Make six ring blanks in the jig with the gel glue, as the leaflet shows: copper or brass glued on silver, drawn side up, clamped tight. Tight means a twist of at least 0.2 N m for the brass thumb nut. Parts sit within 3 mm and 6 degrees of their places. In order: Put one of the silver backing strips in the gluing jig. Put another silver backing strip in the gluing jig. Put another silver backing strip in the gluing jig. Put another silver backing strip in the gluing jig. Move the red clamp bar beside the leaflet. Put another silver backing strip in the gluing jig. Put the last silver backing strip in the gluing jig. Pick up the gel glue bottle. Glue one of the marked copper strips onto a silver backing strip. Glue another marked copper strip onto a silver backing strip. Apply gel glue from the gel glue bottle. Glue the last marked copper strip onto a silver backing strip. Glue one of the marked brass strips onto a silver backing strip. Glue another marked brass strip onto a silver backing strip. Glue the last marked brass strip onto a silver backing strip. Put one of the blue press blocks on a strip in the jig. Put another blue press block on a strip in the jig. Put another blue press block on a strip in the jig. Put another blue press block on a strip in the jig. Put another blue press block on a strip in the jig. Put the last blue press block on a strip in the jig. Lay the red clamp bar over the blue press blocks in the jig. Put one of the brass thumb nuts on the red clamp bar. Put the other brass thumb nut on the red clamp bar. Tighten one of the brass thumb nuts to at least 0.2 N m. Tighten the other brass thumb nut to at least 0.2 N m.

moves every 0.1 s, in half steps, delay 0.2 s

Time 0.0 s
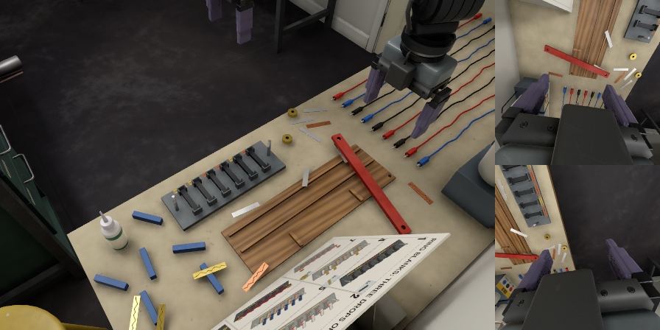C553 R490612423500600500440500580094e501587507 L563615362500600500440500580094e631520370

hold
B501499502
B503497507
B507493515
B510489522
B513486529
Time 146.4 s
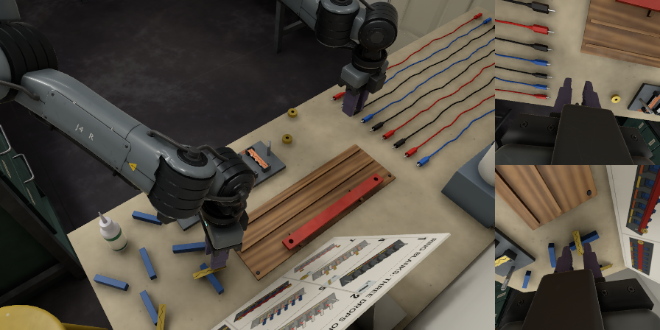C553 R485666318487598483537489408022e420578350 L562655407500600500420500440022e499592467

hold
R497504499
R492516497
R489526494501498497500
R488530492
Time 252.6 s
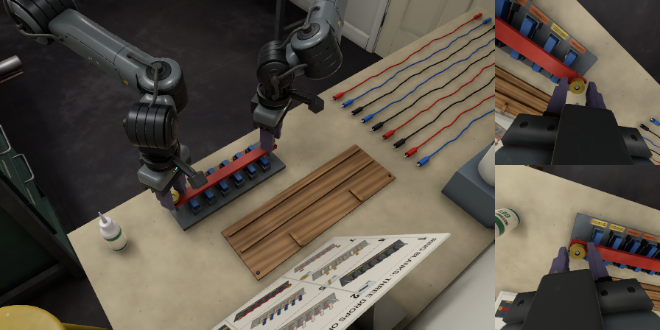C553 R462664350500600500526500596034e403593407 L513664389499600500525500597034e547584455

R501500502502392499500 L500500500499398498500
R500500500502392499500 L498500501500398500500
R500500500499394498500 L500500500500396500500e429520533
R500500500499394498500 L500500500500396500500
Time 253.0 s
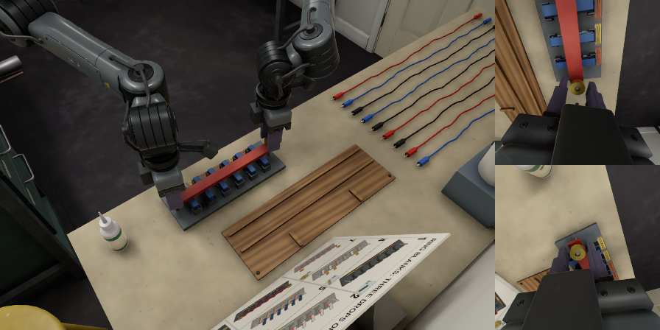C553 R462664350499600500446500584034e396593405 L513664389500600500448500586034e536589462

R498500501500392500500 L498500501500398500500
R502500499500392500500 L502498499499398498500
R500500500500394500500 L502500499499398498500
R501500502502394499500 L500500500500398500500
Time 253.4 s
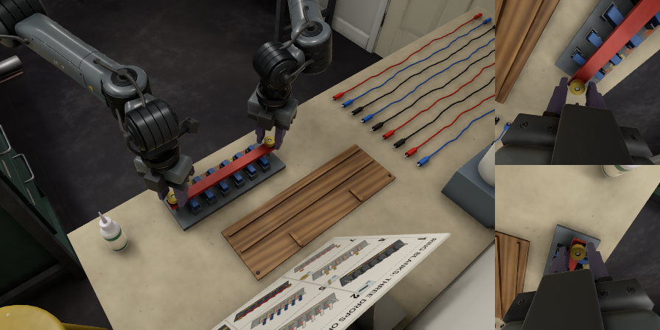C553 R462664350500600499401500516034e391593404 L513664389500600500403500522034e521592469

R500500500502392499500 L499498498500398500500
R501500497500392500500 L500500500499398498500
R500500500500392500500 L500500500499398498500
R500500500500392500500 L500500500499398498500
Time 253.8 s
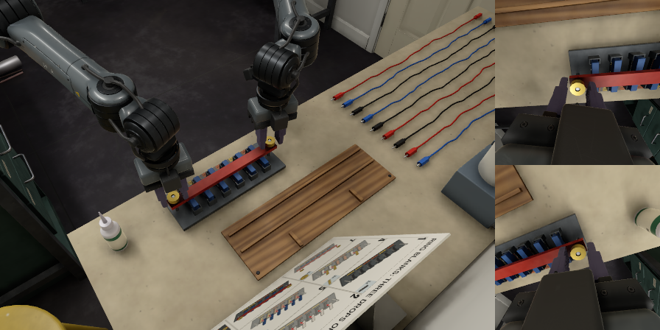C553 R462664350500600500421500438034e390593403 L513664389500600500416500446034e513591474

R500500500500392500500 L497500499500398500500
R500500500500392500500e505502472 L502498499499398498500
R500500500500394500500 L502498499499398498500
R500500500500394500500 L500500500499398498500
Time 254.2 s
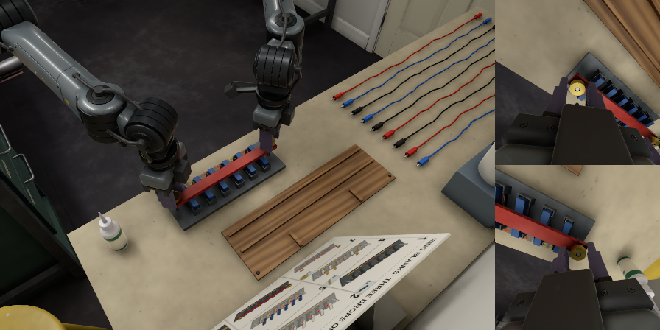C553 R462664351500600499493499400034e390593398 L513664389500600501480501402034e510591477

R500500500501392502500 L498502501500398500500
R502500499501392502500 L500500500500398500500
R502500499502392499500 L502500499499398498500
R500500500502392499500 L500500500499398498500
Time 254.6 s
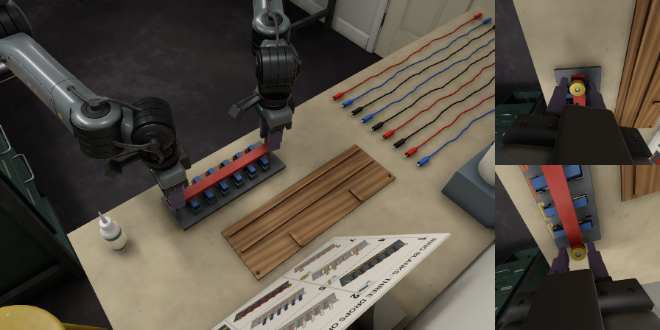C553 R462664350500600499569499428034e390593389 L513664389499600500555501417034e506591477

R500500500500394500500 L500500500499398498500e494500496
R500500500501418502500 L499500498500420500500
R498502501501462502500 L502500499500462500500
hold
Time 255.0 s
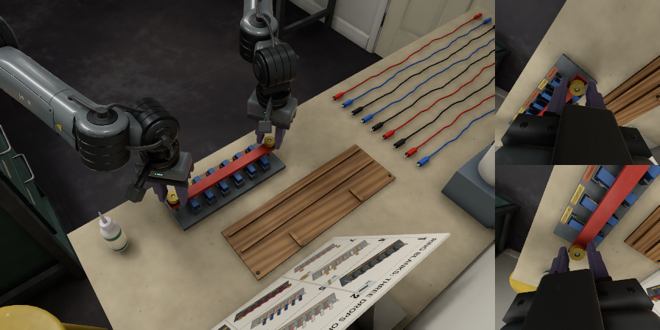C553 R462664350500600499600500495034e389590376 L513664389500600500597500474034e504591476

hold
hold
R502498499500500500466 L500500500500502500466
L500500500
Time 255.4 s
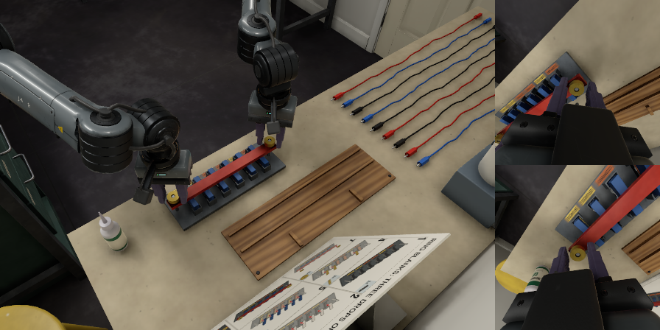C553 R462664350500600500600500499034e389590376 L513664389500600500598500478034e504591476

R500500500
hold
hold
hold
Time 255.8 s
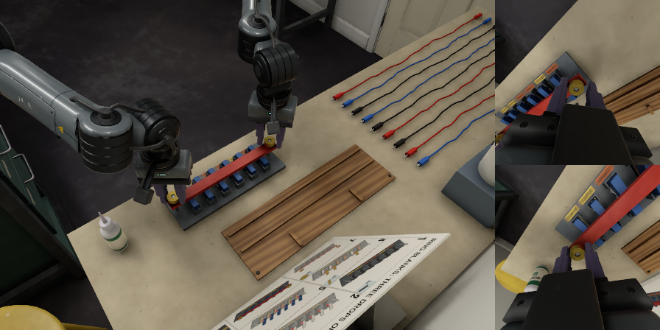C553 R461664350499600500600501499025e390590376 L513664389500600500597500478026e504591476

hold
hold
R502500499502526499500 L502500499499522498500
R502500499501570497500e507512550 L502500499499564498500
R502500499499598498500 L503500501500594500500
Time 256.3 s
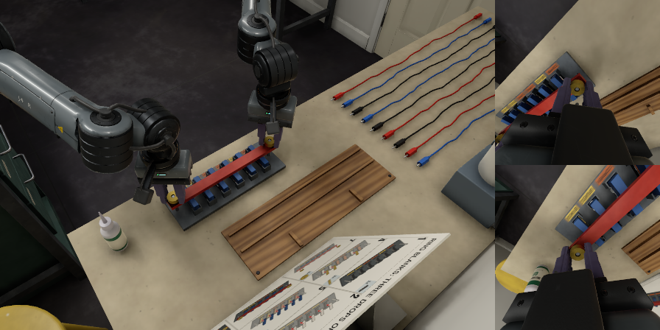C553 R462664350500600500600500491025e390591377 L513664389500600500596500471024e505591476

R502500499500608500500 L503500501500604500500
R502500499500610500500 L503500501500604500500
R502500499500610500500 L503500501500604500500
R500500500500610500500 L503500501502606499500
